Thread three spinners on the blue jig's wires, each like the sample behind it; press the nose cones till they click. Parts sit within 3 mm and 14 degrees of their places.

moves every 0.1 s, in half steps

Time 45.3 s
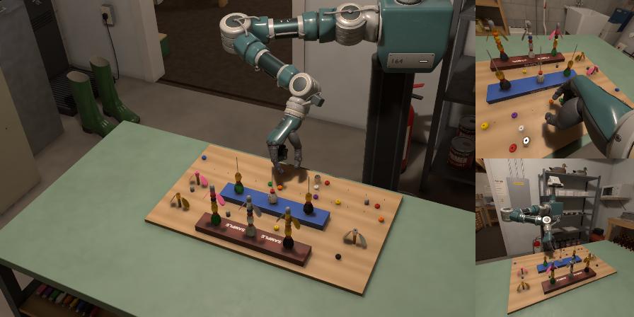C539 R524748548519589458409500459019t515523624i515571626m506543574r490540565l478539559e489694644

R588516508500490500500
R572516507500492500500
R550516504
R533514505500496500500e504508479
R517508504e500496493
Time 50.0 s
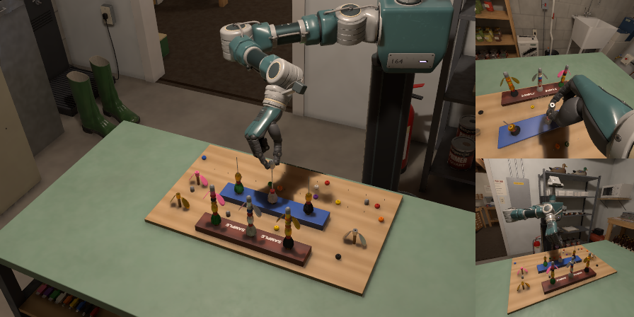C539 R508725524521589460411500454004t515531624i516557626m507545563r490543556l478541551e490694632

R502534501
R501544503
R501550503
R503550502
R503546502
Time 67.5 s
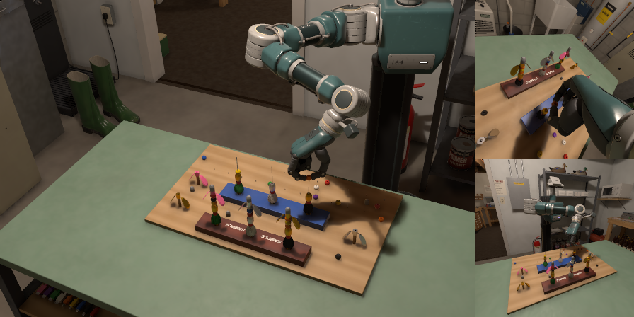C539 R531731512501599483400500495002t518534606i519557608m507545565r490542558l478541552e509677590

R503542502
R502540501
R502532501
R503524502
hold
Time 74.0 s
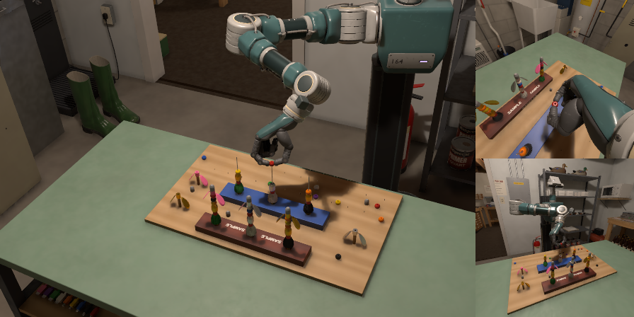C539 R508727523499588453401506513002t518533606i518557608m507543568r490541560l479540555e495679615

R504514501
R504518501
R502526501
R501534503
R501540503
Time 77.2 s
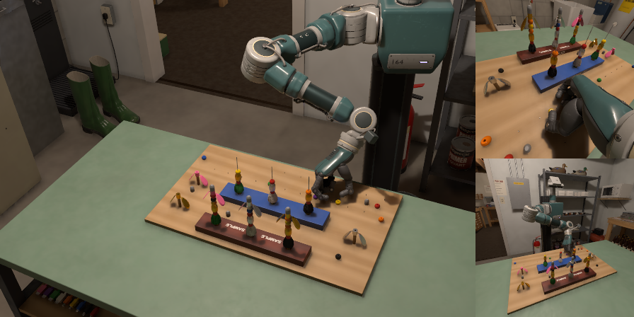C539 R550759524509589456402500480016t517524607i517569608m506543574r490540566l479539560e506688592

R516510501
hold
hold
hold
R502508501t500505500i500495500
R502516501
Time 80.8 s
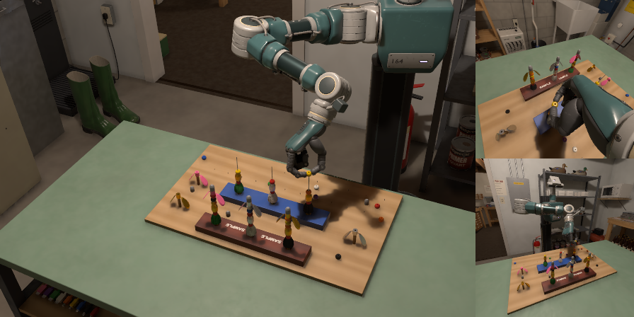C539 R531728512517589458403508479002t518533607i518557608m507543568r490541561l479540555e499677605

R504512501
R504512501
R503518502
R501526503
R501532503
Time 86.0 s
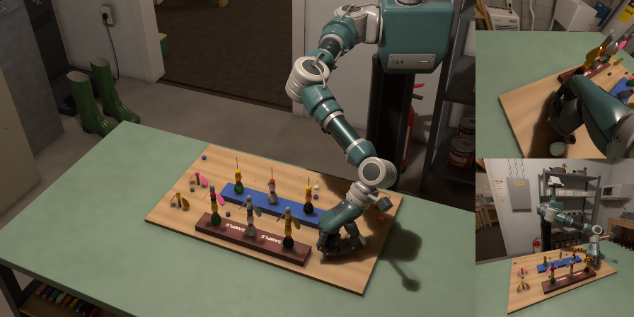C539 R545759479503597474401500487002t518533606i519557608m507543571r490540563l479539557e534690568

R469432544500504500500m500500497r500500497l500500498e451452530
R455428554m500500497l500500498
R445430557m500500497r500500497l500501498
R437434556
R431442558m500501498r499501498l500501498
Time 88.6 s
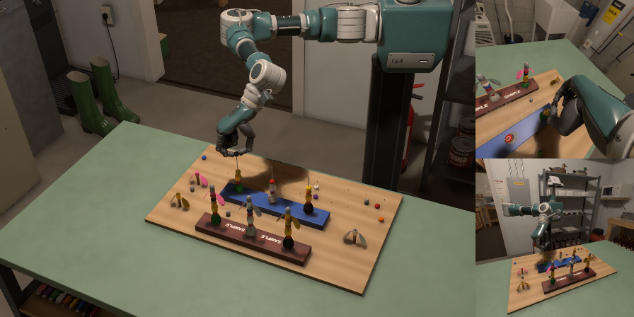C539 R486727535506596473401503487002t518533607i518557608m507545565r490542557l478541552e490683633

R503512502
R502514501
R501520503
R501526503
R503530502
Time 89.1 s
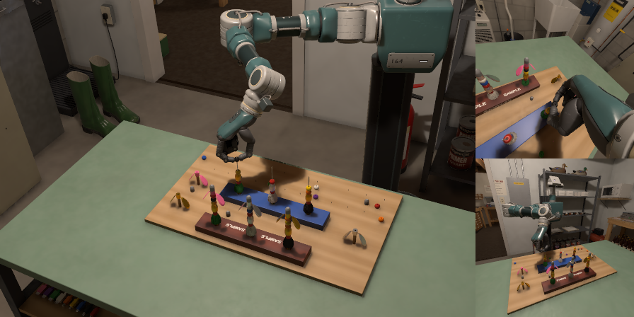C539 R486732535507596473401504487002t518533606i518557608m507545565r490542557l478541552e490684633

R503530502
R503524502
R502518501
R502508501
hold
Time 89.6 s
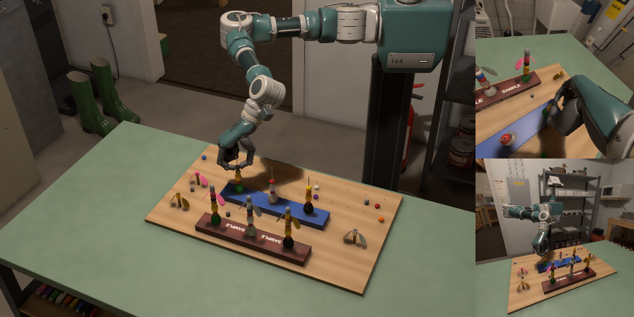C539 R486738535507596473401504487002t518533606i518557608m507545565r490542557l478541552e490685633

hold
R503500502i501497498
R503502502t500501499i500499499
Rt500499500i500501500
R502500501t500498500i500501500
R502498504t500497500i500502500
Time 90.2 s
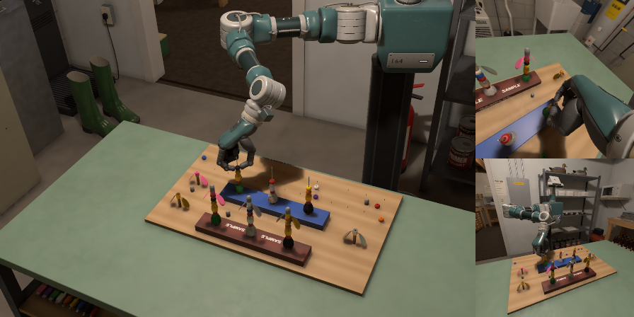C539 R486738535507596473401504487004t518532607i518559609m507545565r490542557l478541552e490685633

R500498507t500497500i500502500
R493500522t500495500i499507500m500500501r500500501l500499501
R485506538t499492501i498510499m500499505r500498503l500499504
R475518556497500501500t499496500i499508499m500499507r500499506
R465528568m500499507r500499505l500500503
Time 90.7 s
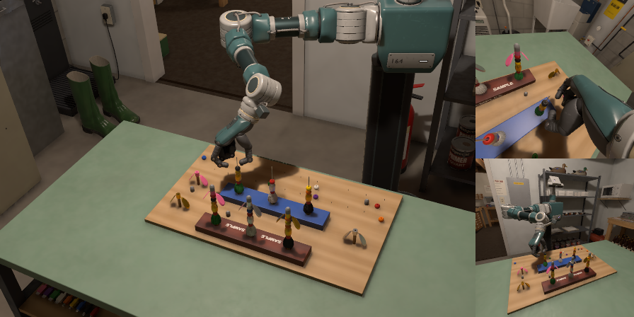C539 R483740541507596473401503487017t517524607i517568608m507544569r490540561l478540555e489688640

R456536578496500502500r500500504
R452538584493500503500l500500502e511536600
R450542587493500503500m499500501r500500502e517542602
R450542587494500501500r500500502
R452542584494500501500l501499502
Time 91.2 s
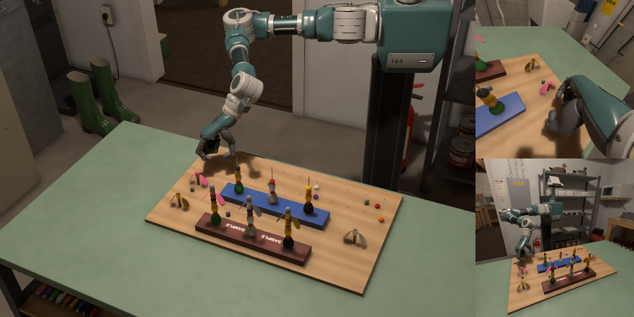C539 R472749560505595469401501487016t517525607i517569608m506544573r490540565l478540558e492697664

R453542582494500501500m500500501
R458536571494500501500
R466528559e524516554
R478522541499500502500e517514535
R485518526499500502500
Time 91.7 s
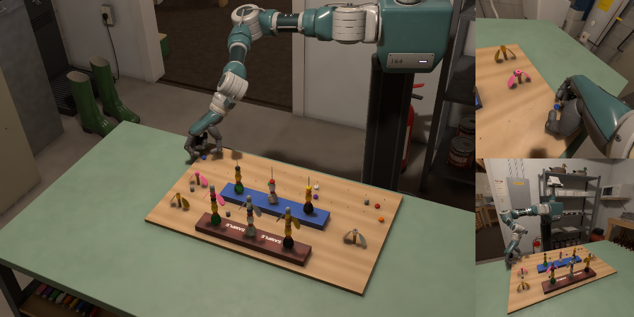C539 R461759578505593465401500487016t517525607i517569608m506544574r490540566l479539559e498702680

R492510512
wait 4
R503498499
hold
R502498497
hold
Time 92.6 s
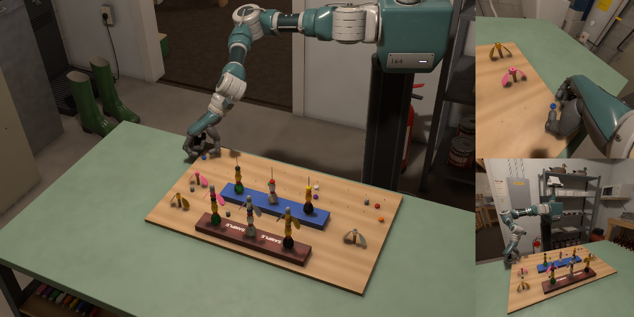C539 R460760579505593464401500487016t517525607i517569608m506544574r490540566l479539559e499702681

hold
hold
R502510501t500503500i500497500
R502518501t500505500i500495500
R502518501
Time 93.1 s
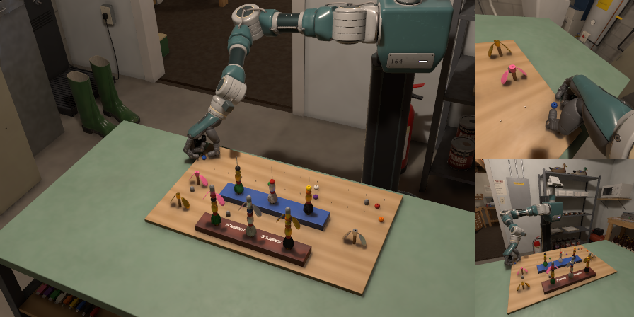C539 R459763579505593464401500487011t517528607i517566608m506544574r490540566l479539559e499702681

R501510498i501495500
Ri501495500
R502502501t501501500i501495500
Rt500502500i500495500
Rt500503500i500495500
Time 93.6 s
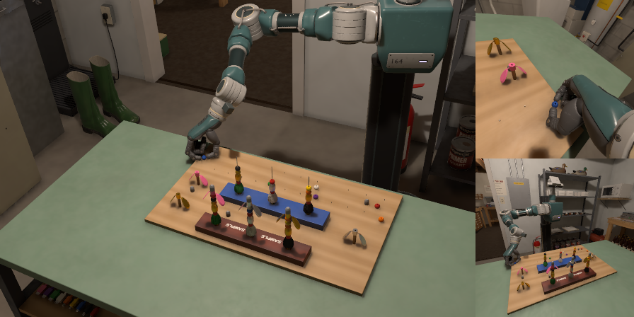C539 R459764579505593464401500487005t518531607i518559608m506543574r490540566l479539559e498702680

Rt500504500i500495500
R503498499t500501500i500499500
R503488499t500501498i500498498m500500499r500500499
R508476496t500503497i501497497m500500497r500500497l500500497
R517468485t501502498i501497498
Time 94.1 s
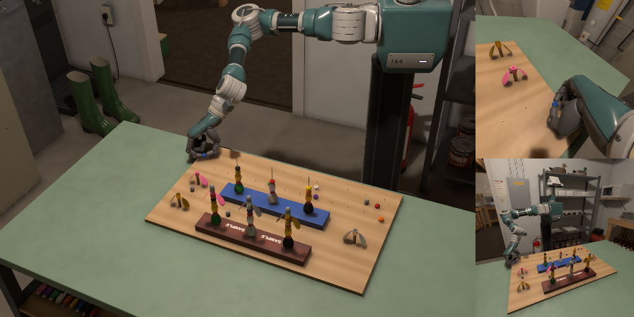C539 R460761579505593464401500487002t517533605i519557607m506544572r490540564l479539558e498701681

R531464470t500502500m500500497r500500497
R548458453t500501500m500500497r500500497l501501498e484496466
R561454440500502500500m500500497r500501498e479492452
R567450434r500501498e476486439
R571448432e475476433
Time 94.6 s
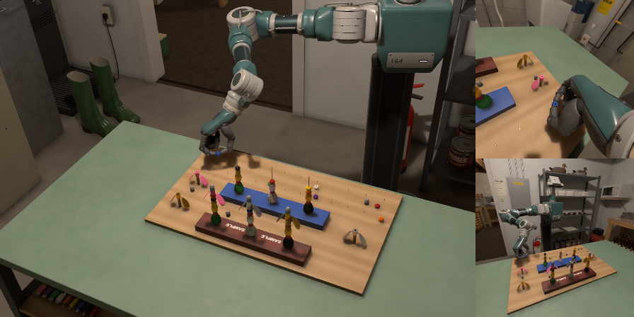C539 R473750565504593464401500488002t518533606i519558607m506544568r490541561l479540555e494699671

R571446432e477472422
R572448430e480470417
R571448429
R571448429
R572450430
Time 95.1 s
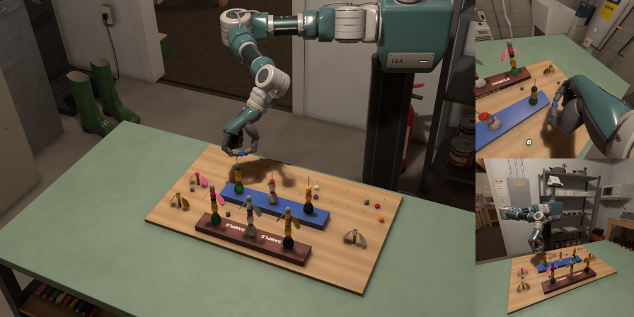C539 R489738549504593464401500488002t518533606i519558607m506544568r490541561l479541555e489691650

R571450429
R567454427
R561458425
R552468431
R541476441498498499500
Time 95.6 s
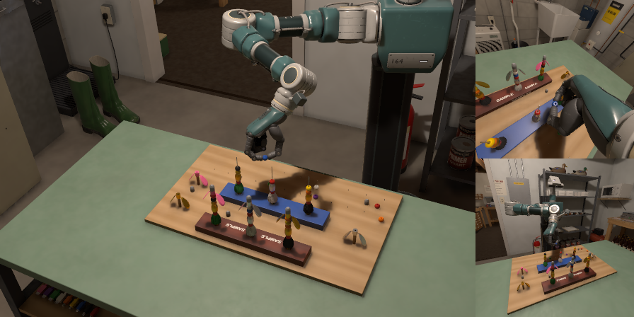C539 R506727529504594465401500488002t518533606i519558607m506544568r490541561l479541555e491680625

R529488457
R520494470
R510498485
R505498496
hold
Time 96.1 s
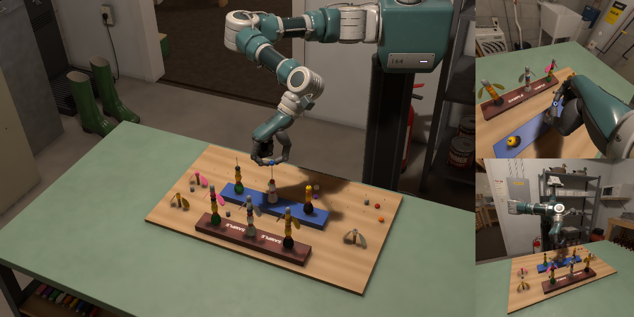C539 R509726523505593464401500487002t518533606i519558607m506544568r490541561l479541555e494678618

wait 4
R502498504
hold
hold
hold
R502502501504500493500
R501504503508500488500e499492504
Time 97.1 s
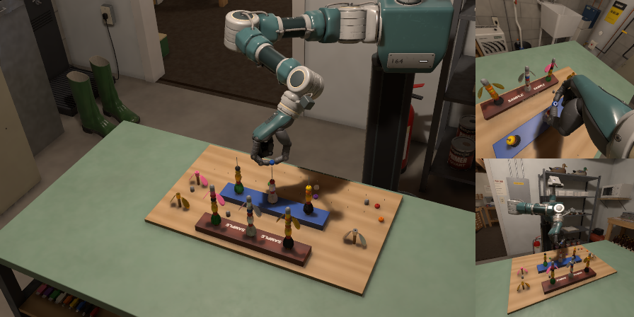C539 R509726523505593464401500487002t518533606i519558607m506544568r490541561l479541555e494678618

R502508501
R502508501501500496500
R503512502
R501512503
R502520501
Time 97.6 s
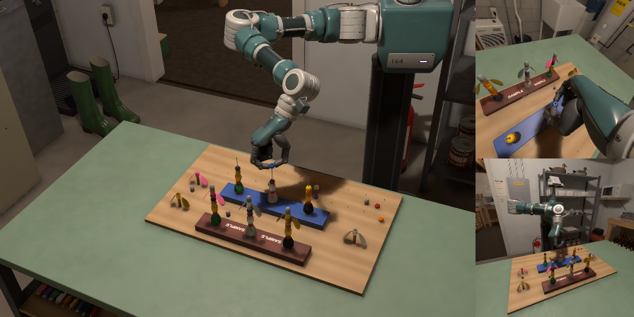C539 R509729523511594467401507487002t518533606i519558607m506544568r490541561l479541555e494678618

R502526501
R503530502
R503530502
R502524501
R502518501
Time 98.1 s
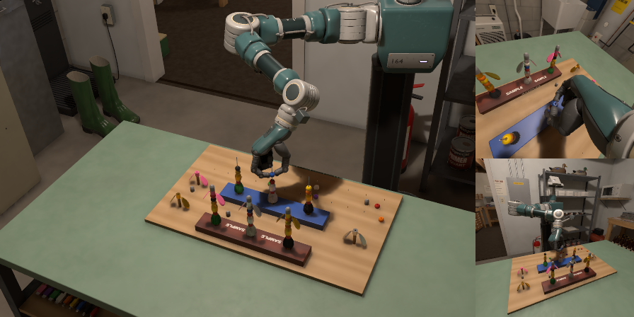C539 R509737523511594467401507487002t518533606i519558607m506544568r490541561l479541555e493680618

R502510501
hold
hold
hold
R502500504i500499500
Rt500501500i500499500
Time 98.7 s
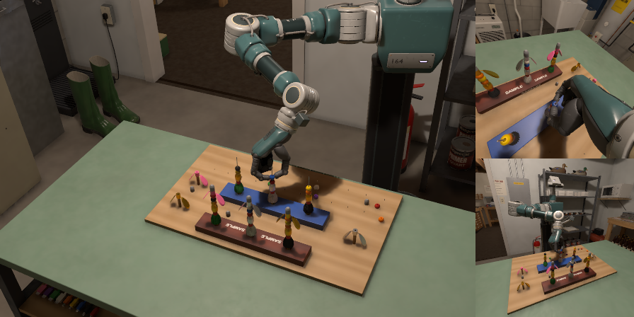C539 R509738523511594467401507487002t518533606i519558608m506544568r490541561l479541555e493680617

R503502502t500499500i500501500
Rt500498500i500502499
R502500504t500497500i500502499
R502498508t500496501i500503500
R505500522t500492500i499509500m500500502r500500502l500500502
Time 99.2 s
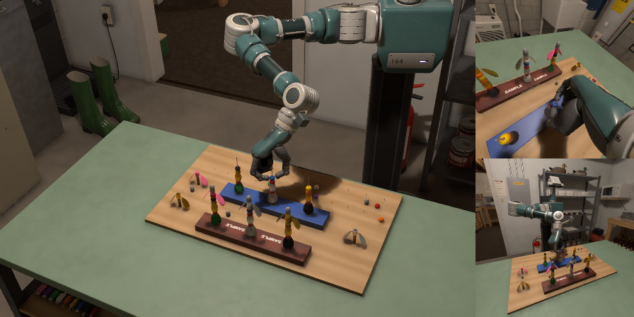C539 R509739524511594467401507487007t518530607i519561607m506544568r490541561l479541555e493681618

R510506535499502502500t500495500m500500504r500499503
R527522542i499506500m500500504r500499504
R546536540499502504500m500500503r500500502l500500502
R569546533499500504500m500500502r500500502
R583548531498500506500l500499501
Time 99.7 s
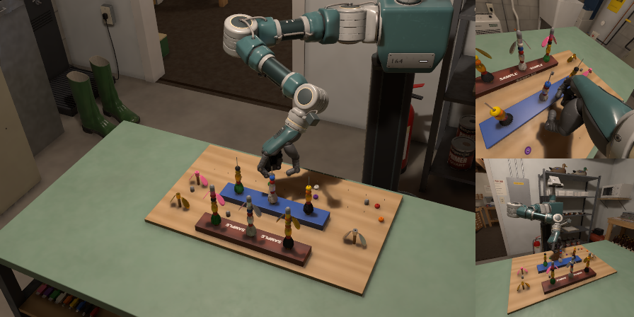C539 R517745533508594466401504488016t518525607i518569607m506543573r490540565l479540558e493683619

R587552531497498505500m500500501l500499501e517506452
R583554531497498505500
R572546526498498503500
R559538522
R544528517499500502500
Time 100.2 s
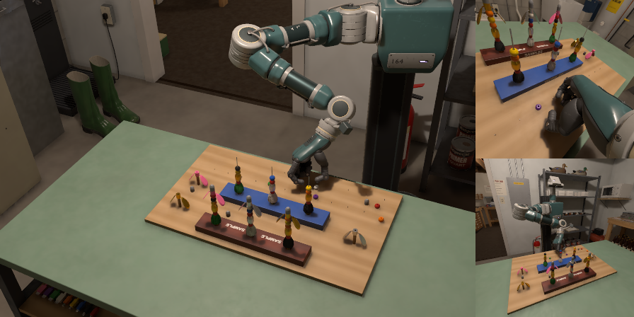C539 R534757539505593464401501487016t518525607i518569607m506543574r490540566l479539559e497685607

R527520513l500500501
R514510507
hold
hold
hold
R502510501t500505500i500495501
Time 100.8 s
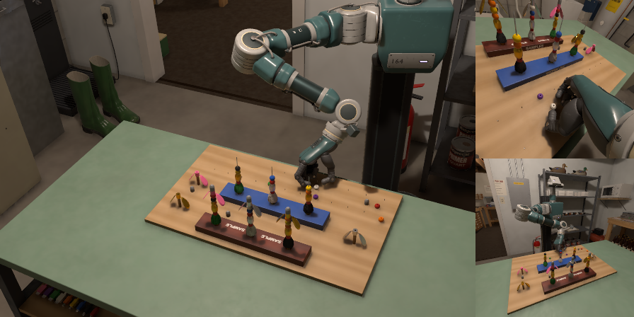C539 R539760541505593464401500487016t518525607i518569607m506543574r490540566l478539560e499687603

R502518501
R502520501i500495500
R502512501t500502500i501494500
Ri501494500
R502500501t500502500i501495500
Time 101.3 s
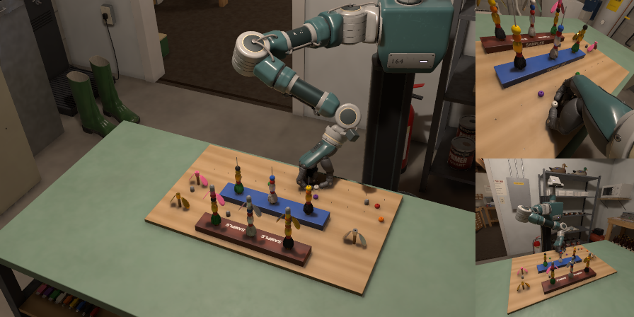C539 R539764541505593464401500487007t518530607i518561608m506543574r490540566l478539560e499688603

Rt500503500i501494500
Rt499504500i500494500
Rt500502499i500499499
R502498501i500498497m500500499l501500499
R502488501t501503498i501497497m500500497r500500497l501500497
